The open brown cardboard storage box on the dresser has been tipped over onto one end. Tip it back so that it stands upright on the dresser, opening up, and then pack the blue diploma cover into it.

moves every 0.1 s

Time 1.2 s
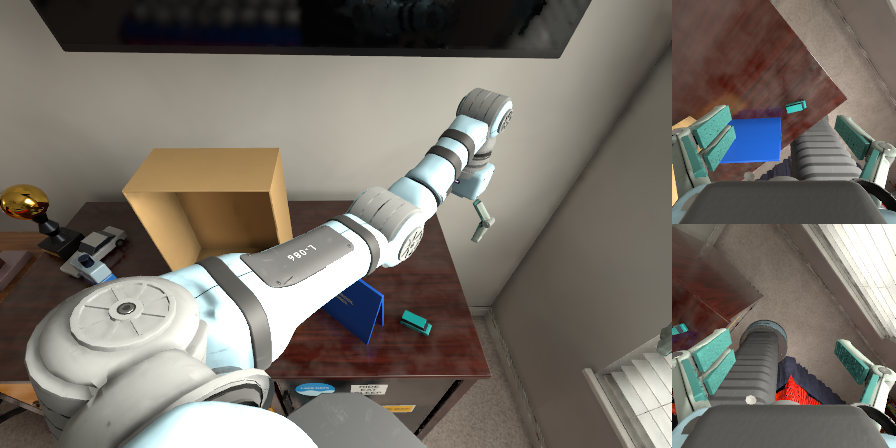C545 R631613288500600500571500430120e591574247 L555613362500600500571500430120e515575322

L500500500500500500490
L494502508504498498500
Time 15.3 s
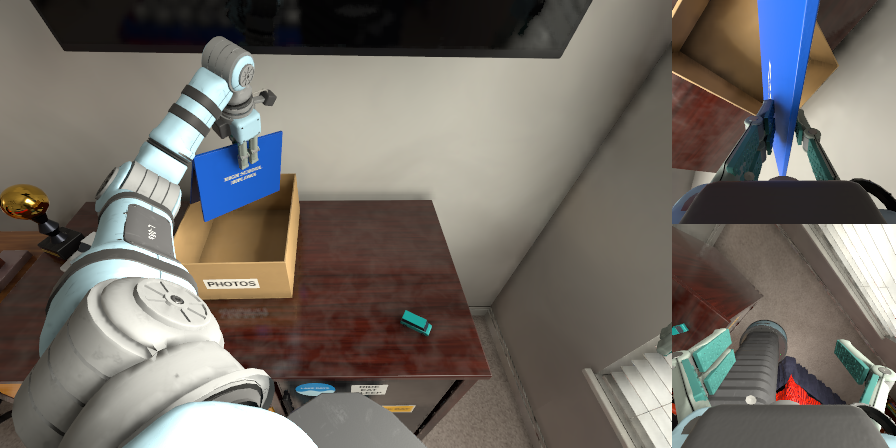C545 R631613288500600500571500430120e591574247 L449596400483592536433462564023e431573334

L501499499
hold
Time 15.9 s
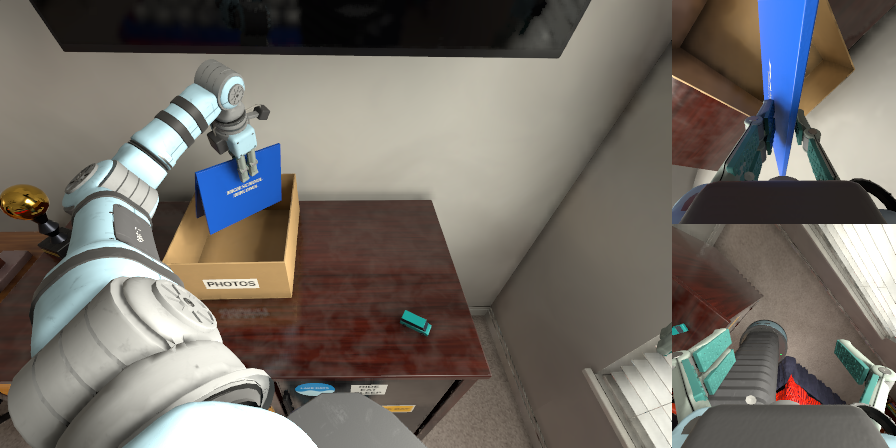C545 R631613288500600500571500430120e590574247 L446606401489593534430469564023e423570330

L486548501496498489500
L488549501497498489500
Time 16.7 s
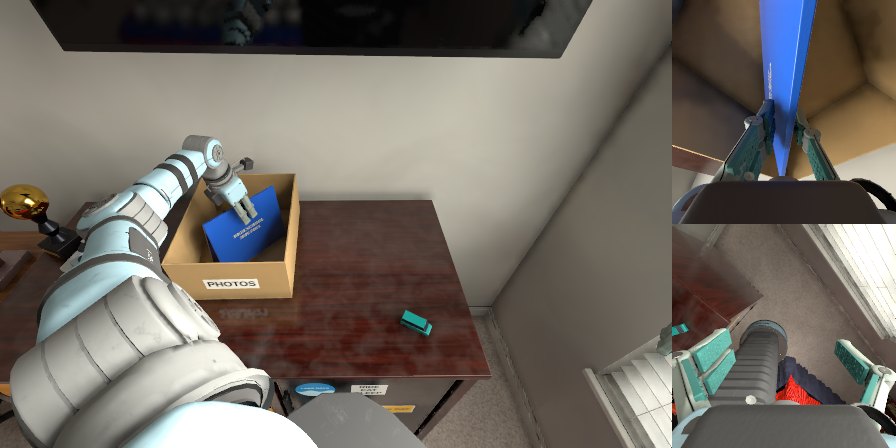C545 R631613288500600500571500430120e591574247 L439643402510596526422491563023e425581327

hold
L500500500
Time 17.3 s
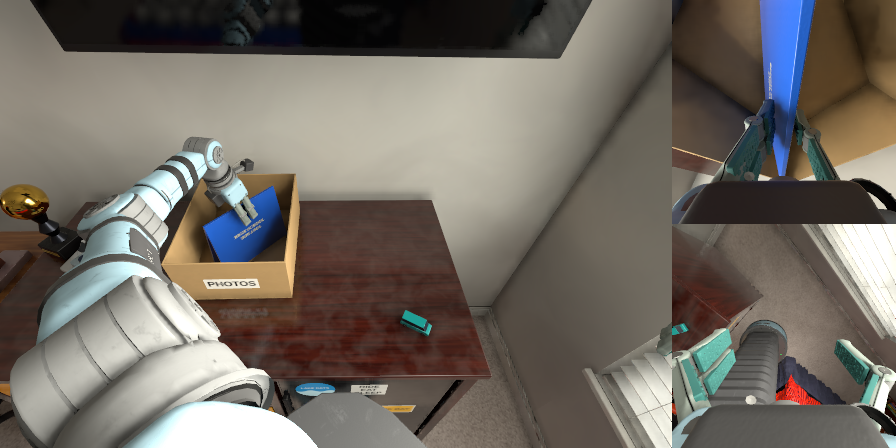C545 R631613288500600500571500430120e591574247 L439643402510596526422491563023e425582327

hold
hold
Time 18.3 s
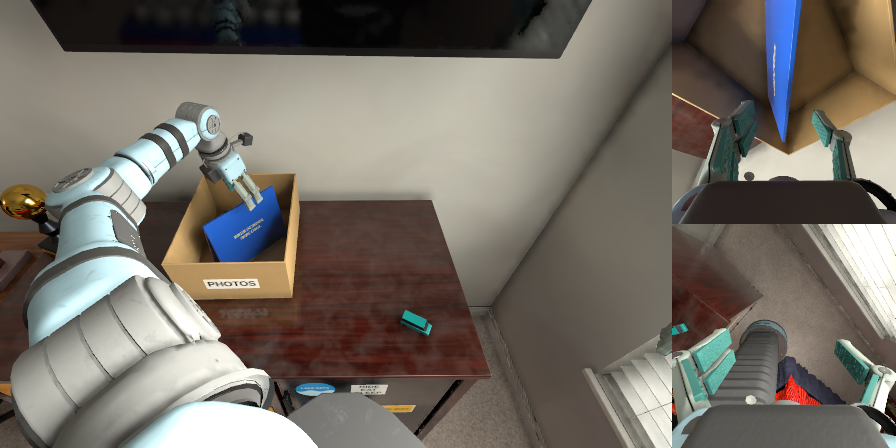C545 R631613288500600500571500430120e591574247 L443625402509596527422490562080e421571328

L524485497
L513494499
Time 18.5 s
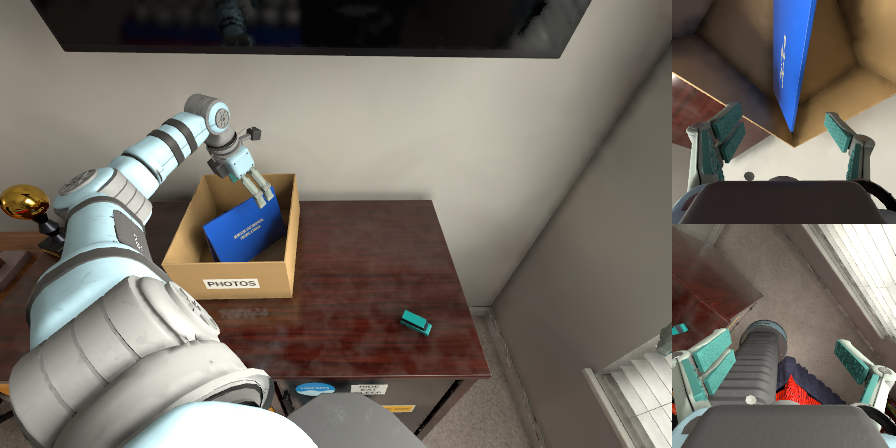C545 R631613288500600500571500430120e590574247 L447622401509596526422490562100e422572329

hold
hold
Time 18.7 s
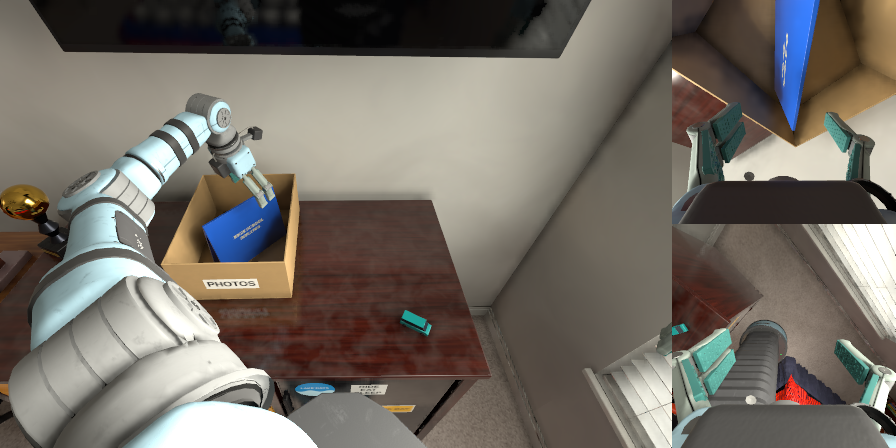C545 R631613288500600500571500430120e590574247 L447622401509596526422490562100e423573329

hold
L500500499500500499500
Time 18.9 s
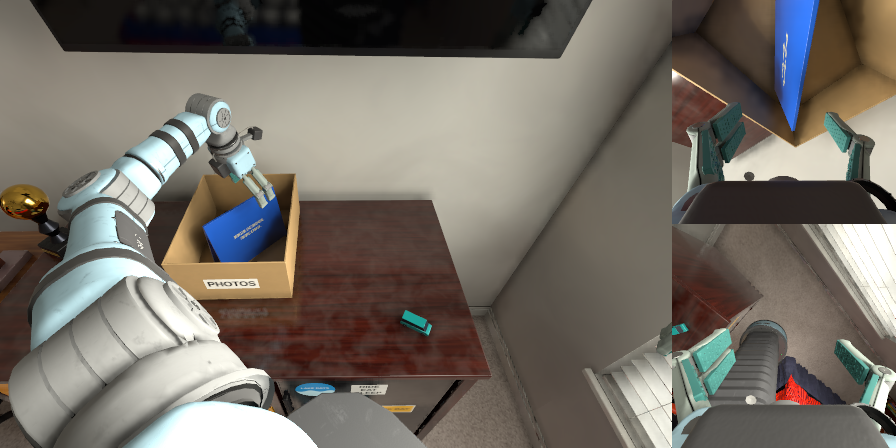C545 R631613288500600500571500430120e591574247 L448622401509596526422490562100e423573329

hold
hold
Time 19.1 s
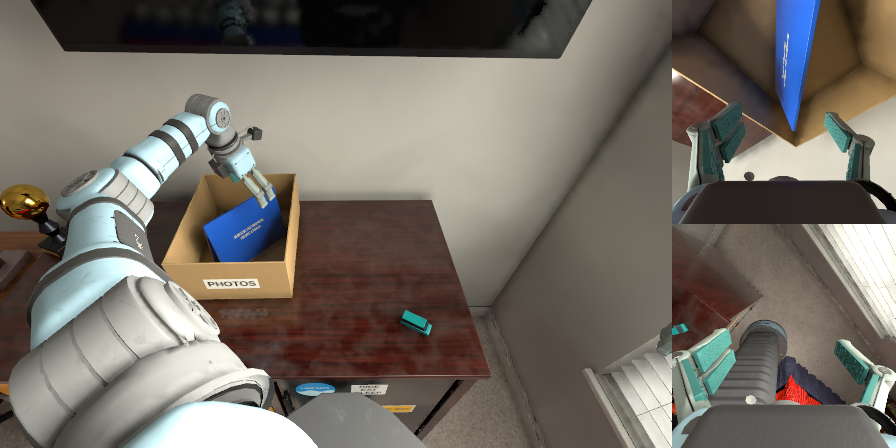C545 R631613288500600500571500430120e591574247 L448622401510596526422491562100e423572329

hold
hold
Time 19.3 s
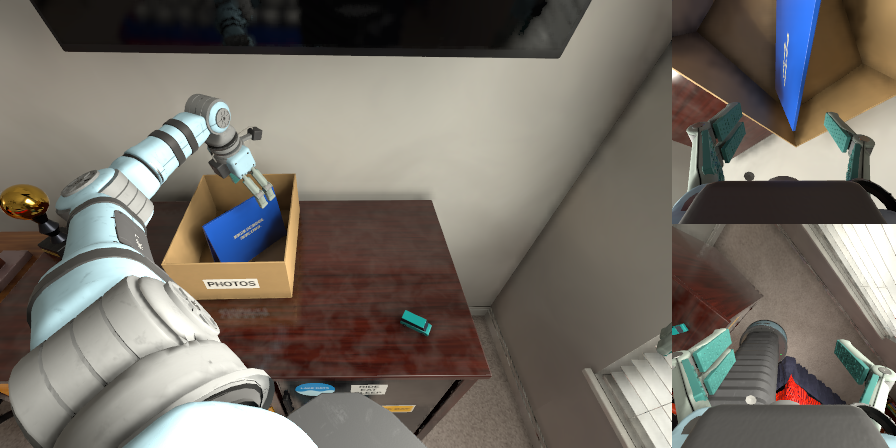C545 R631613288500600500571500430120e591574247 L448622401510596526422491562100e423572329

hold
hold
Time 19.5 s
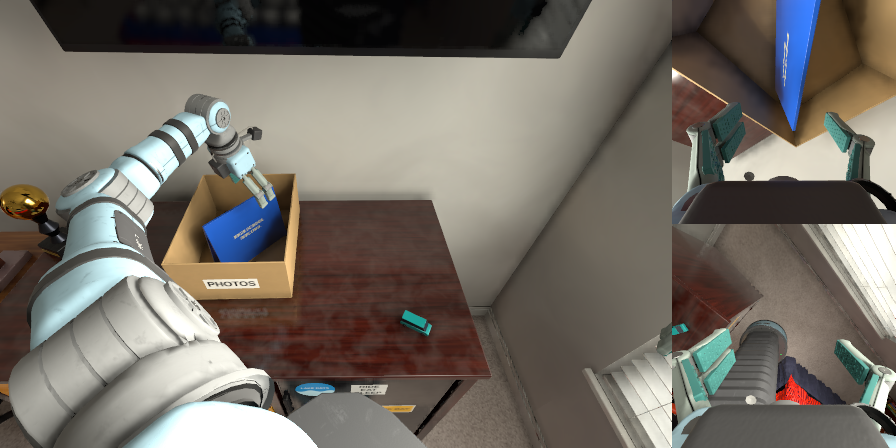C545 R631613288500600500571500430120e591574247 L448622401510596526422491562100e423572329

hold
hold
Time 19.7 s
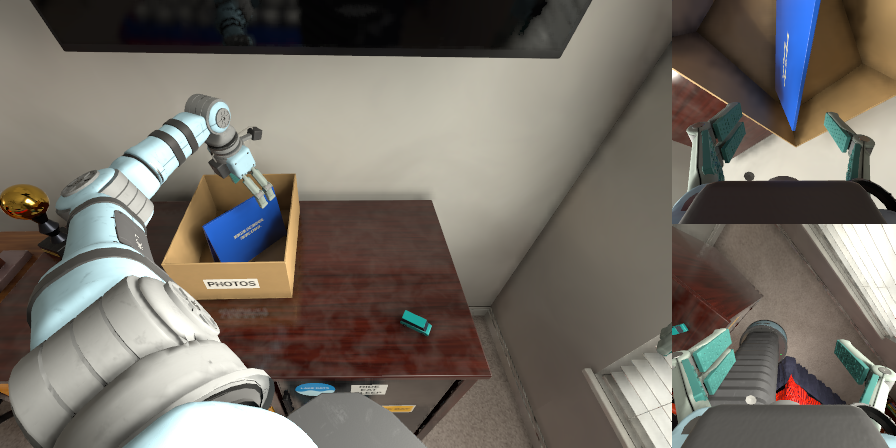C545 R631613288500600500571500430120e591574247 L448622401510596526422491562100e423572329

hold
hold
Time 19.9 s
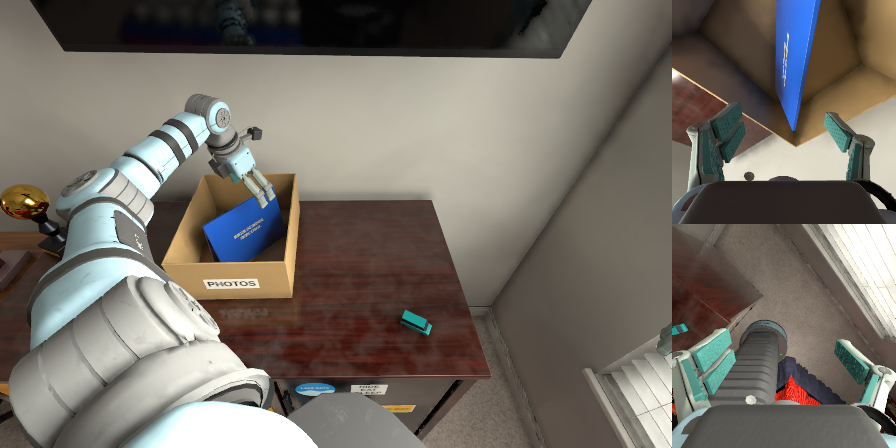C545 R631613288500600500571500430120e591574247 L448622401510596526422491562100e423572329

done
